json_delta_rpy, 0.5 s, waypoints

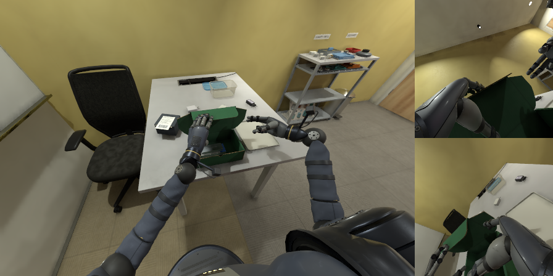R 513 -355 917, 33 94 -12, 91 -35 -22, 96, tips 15 -13 123, 24 105 124, 6 106 125, -10 40 66, -21 40 59. L 558 -168 901, 75 -52 -41, -34 24 -91, 96, tips 15 12 123, 22 -102 125, 4 -106 125, -12 -106 122, -28 -103 103. Camera 128 -25 1303, 67 -22 -71, -31 -95 0

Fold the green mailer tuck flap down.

{"right": {"position": {"x": -0.3, "y": -0.3, "z": 0.4}, "rotation": {"roll": 0.3, "pitch": -0.1, "yaw": -0.3}, "thumb": {"thumb_x": 0.1, "thumb_y": 0.5, "thumb_z": 0.3}, "index": {"index_x": 0.0, "index_y": 0.3, "index_z": 0.1}, "middle": {"middle_x": 0.0, "middle_y": 0.2, "middle_z": 0.0}, "ring": {"ring_x": -0.1, "ring_y": 0.6, "ring_z": -0.8}, "little": {"little_x": -0.3, "little_y": 0.0, "little_z": -0.7}}, "left": {"position": {"x": -6.2, "y": 3.7, "z": -33.0}, "rotation": {"roll": 0.1, "pitch": 0.8, "yaw": 0.3}, "thumb": {"thumb_x": 0.0, "thumb_y": -0.2, "thumb_z": 0.1}, "index": {"index_x": -2.1, "index_y": 4.7, "index_z": 1.2}, "middle": {"middle_x": -0.2, "middle_y": 3.1, "middle_z": 0.8}, "ring": {"ring_x": 0.0, "ring_y": 0.1, "ring_z": 0.0}, "little": {"little_x": 0.3, "little_y": -1.2, "little_z": -0.2}}}
